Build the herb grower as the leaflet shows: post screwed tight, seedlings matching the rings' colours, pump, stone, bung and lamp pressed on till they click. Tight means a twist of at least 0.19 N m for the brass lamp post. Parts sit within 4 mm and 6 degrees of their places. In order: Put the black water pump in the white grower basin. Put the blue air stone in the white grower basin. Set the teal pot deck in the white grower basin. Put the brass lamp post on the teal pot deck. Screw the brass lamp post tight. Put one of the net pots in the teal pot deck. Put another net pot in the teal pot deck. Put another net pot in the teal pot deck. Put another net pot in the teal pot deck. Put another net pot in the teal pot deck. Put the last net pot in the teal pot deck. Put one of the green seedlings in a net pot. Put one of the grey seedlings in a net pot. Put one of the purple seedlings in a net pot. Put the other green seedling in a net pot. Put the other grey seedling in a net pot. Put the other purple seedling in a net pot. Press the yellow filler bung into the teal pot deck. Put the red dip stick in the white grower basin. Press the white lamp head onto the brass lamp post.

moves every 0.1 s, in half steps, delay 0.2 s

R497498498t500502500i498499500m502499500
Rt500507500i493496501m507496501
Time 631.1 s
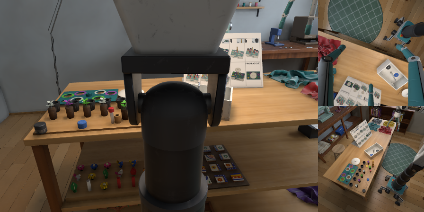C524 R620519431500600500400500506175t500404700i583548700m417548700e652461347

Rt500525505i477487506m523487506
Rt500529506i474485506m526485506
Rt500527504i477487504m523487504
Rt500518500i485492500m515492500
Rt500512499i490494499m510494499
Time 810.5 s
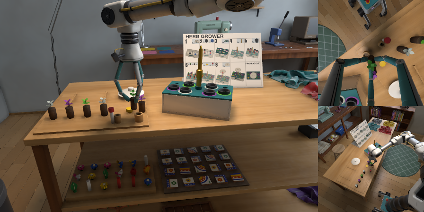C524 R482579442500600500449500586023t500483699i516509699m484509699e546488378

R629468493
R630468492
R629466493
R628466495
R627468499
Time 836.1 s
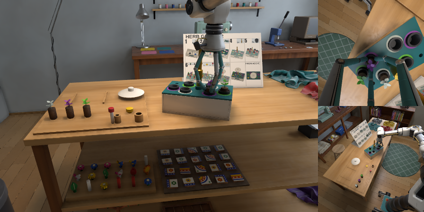C524 R552575454500600500489500599026t500481699i516510699m482510699e557476365

Rt500491500i511506500m489507500
Rt500496500i506503500m496503500
R497494498i501500500m501499500
R497478498t500501500i498499500m503498500e501488503
R497456498
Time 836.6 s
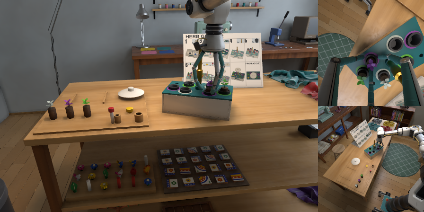C524 R552575454500600500489500599051t500470699i527516699m472516699e557476365

R498424496
R491404492500502500500
R472408484
R447430472500504500500
R418466458
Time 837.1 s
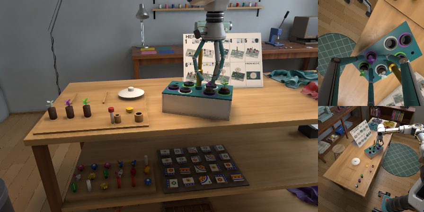C524 R551563453500600500490500599047t500470699i526515699m474515699e558472363

R395492449500504500500
R378512451499504502500
R370518457499504502500
R366522469499504502500
R365522482500504500500
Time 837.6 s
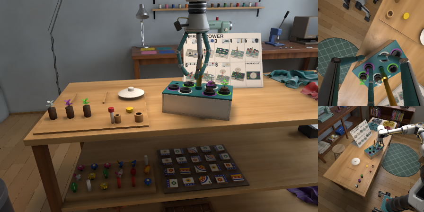C524 R532558445500600500493500600047t500470699i526515699m474515699e560469358

R363522493500504500500
R363522502499504502500e466536563
R363520509499504502500
R364520512
R364520512502504501500
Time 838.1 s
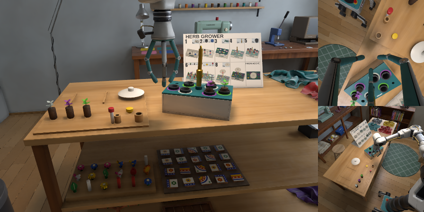C524 R504564443500600500496500600047t500470699i526515699m474515699e556476366

R363522509
R365522510500504500500
R365522510500504500500
R364520512500504500500
R364520512502504501500e418540566
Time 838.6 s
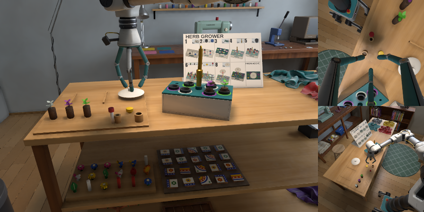C524 R475569445500600500498500600047t500470699i526515699m474515699e544486382

R363520509502504501500e416536562
R365520510502504501500
R370520508
R382520508500504500500
R408514507
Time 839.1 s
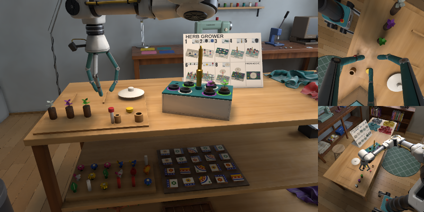C524 R447573448500600500501500600047t500470699i526515699m474515699e525495397

R434508503
R465502501
R485500498
hold
hold
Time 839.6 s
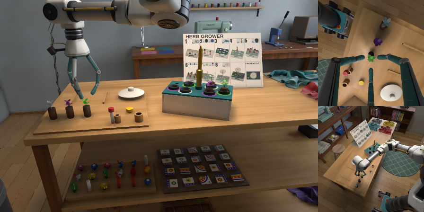C524 R431576450500600500503500600047t500470699i526515699m474515699e510500404

hold
R498514496
R498530496
R498548496
R498552496
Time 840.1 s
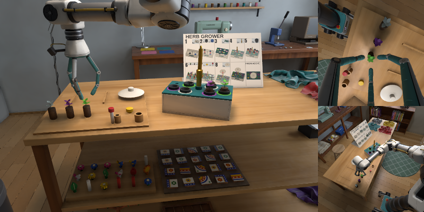C524 R431578450500600500503500600047t500470699i526515699m474515699e510501404

R498552496e495516493
R498544496
R497526498
hold
hold
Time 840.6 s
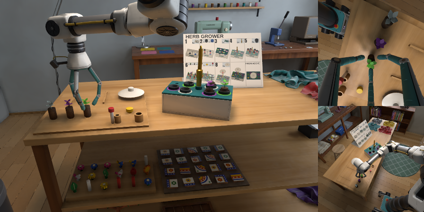C524 R431588449500600500503500600047t500470699i526515699m474515699e509504403

R499498497
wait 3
R501500498t500505500i496498500m504498500
R501502498t500511500i491495500m509495500
Rt500511500i491494500m510495500
Rt500502500i497498500m503498500
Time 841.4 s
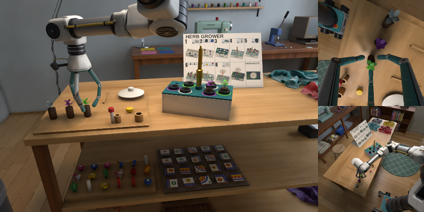C524 R431589449500600500503500600044t500472699i525514699m475514699e508505402

Rt500505498i494496498m507496498
Ri494496498
hold
R498498499i494497499
hold
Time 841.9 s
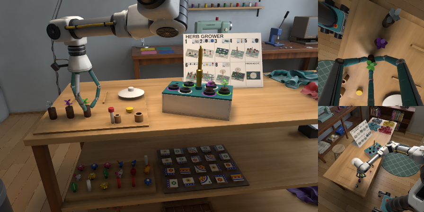C524 R431590450500600500503500600025t500482698i517509699m484509699e509505402

hold
hold
hold
hold
R499494497
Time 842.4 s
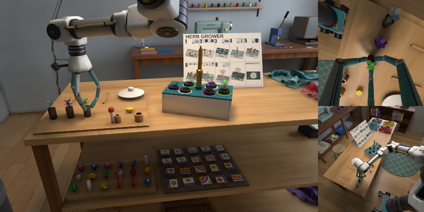C524 R431590450500600500503500600024t500482698i516509699m484509699e509505402

R499480497
R504460500
R522442506
R549434512
R579438520
R604448528
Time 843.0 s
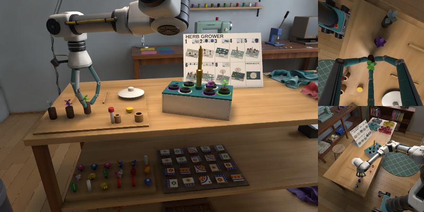C524 R432585450500600500503500600024t500482698i516509699m484509699e510503403

R618454531e575454474
R622456536e573454470
R622456536e568452470
R622458533
R622456533
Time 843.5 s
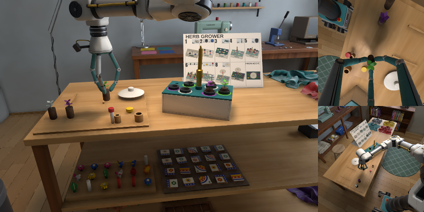C524 R453574456500600500503500600023t500482698i516509699m484509699e524495398

R622456533
R622456533
R623458534
R623462534
R625468535
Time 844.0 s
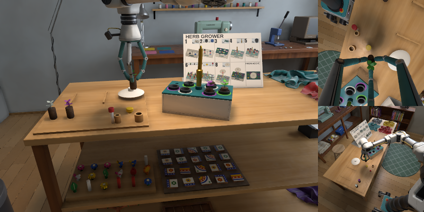C524 R479565464499600500503500600023t500482698i516509699m484509699e536486391

R627478536e522476482
R627488536501500498500e517478487
R628498534
R626508533
R618516531
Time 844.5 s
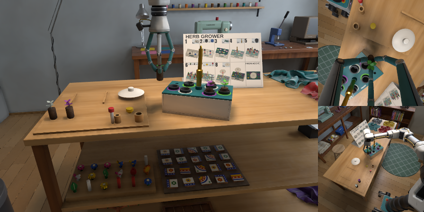C524 R507560472499600500503500600023t500482698i516509699m484509699e542481387

R608522530
R582522522
R557516514
R528508507
Rt500502500i494498498
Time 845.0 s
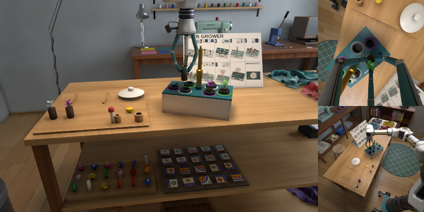C524 R531564479499600500503500600023t500482698i516509699m484509699e542480387

hold
hold
hold
R498508496i495497498
R498522496
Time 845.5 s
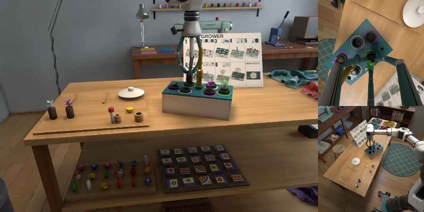C524 R535565480500600500503500600023t500482699i515509699m484509699e541481388

R498534496
R498536496t500503500
R497534498
R498532496
R497522498
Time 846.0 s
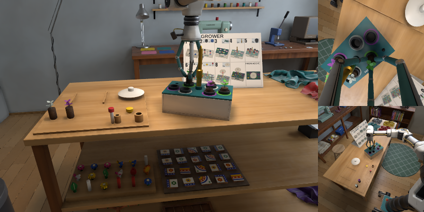C524 R535570480500600500503500600023t500482699i515509698m484509699e540483388

R499510497
R499500497
hold
hold
Rt500502499i498499499m503499499
